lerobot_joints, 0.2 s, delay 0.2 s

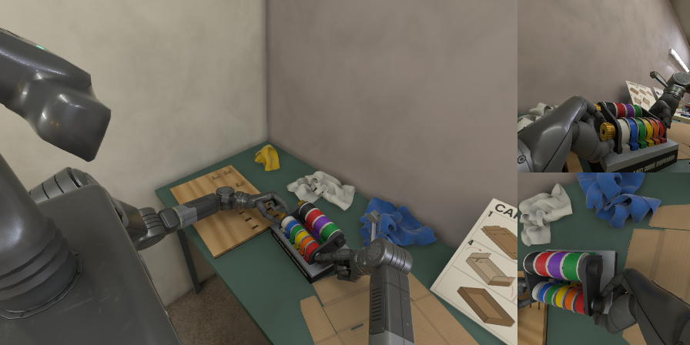R joints 43 13 -44 72 63 -76 74, 490 32 76, -43 78 -46, 65 -10 -76, 17, tips 15 25 125, 16 67 125, 6 45 63, -10 43 56, -22 42 51. L joints 17 29 -9 61 129 -60 -60, 513 229 77, 16 -90 -41, -82 11 -57, 16, tips 15 -25 124, 15 -67 126, 7 -44 63, -10 -43 56, -22 -41 51. Torso joints 379. Base. Camera 71 -235 741, 48 64 -60, 79 -61 -3
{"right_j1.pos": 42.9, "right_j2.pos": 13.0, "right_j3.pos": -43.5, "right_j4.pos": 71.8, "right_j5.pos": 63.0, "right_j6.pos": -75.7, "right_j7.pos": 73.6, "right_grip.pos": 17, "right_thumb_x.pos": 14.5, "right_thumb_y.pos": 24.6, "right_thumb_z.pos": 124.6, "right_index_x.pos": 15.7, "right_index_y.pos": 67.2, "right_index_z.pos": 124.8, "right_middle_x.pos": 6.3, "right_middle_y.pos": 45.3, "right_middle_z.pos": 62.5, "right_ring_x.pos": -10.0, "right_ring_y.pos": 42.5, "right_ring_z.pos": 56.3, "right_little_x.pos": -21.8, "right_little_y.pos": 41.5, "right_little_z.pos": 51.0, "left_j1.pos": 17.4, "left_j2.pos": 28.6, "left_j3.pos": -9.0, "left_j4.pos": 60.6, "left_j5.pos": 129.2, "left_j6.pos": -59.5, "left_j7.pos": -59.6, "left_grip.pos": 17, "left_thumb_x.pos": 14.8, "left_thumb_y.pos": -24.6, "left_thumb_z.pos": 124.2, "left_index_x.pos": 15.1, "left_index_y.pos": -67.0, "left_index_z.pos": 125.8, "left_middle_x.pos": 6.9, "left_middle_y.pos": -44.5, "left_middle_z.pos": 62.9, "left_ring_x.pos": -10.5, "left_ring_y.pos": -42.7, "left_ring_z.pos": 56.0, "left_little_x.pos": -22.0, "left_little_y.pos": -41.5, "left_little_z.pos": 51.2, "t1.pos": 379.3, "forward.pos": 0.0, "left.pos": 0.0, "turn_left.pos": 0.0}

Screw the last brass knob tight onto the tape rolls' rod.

{"right_j1.pos": 33.6, "right_j2.pos": 19.4, "right_j3.pos": -47.6, "right_j4.pos": 92.7, "right_j5.pos": 38.4, "right_j6.pos": -58.7, "right_j7.pos": 77.3, "right_grip.pos": 22, "right_thumb_x.pos": 13.9, "right_thumb_y.pos": 21.5, "right_thumb_z.pos": 124.8, "right_index_x.pos": 16.6, "right_index_y.pos": 69.6, "right_index_z.pos": 124.8, "right_middle_x.pos": 6.3, "right_middle_y.pos": 44.5, "right_middle_z.pos": 63.1, "right_ring_x.pos": -10.0, "right_ring_y.pos": 41.1, "right_ring_z.pos": 56.2, "right_little_x.pos": -21.4, "right_little_y.pos": 41.5, "right_little_z.pos": 51.0, "left_j1.pos": 24.9, "left_j2.pos": 40.8, "left_j3.pos": -27.8, "left_j4.pos": 68.6, "left_j5.pos": 118.2, "left_j6.pos": -50.1, "left_j7.pos": -17.9, "left_grip.pos": 21, "left_thumb_x.pos": 14.9, "left_thumb_y.pos": -22.0, "left_thumb_z.pos": 124.2, "left_index_x.pos": 15.2, "left_index_y.pos": -70.7, "left_index_z.pos": 125.9, "left_middle_x.pos": 6.9, "left_middle_y.pos": -44.6, "left_middle_z.pos": 62.9, "left_ring_x.pos": -10.7, "left_ring_y.pos": -43.0, "left_ring_z.pos": 55.7, "left_little_x.pos": -21.3, "left_little_y.pos": -40.6, "left_little_z.pos": 51.8, "t1.pos": 378.3, "forward.pos": 0.0, "left.pos": 0.0, "turn_left.pos": 0.0}
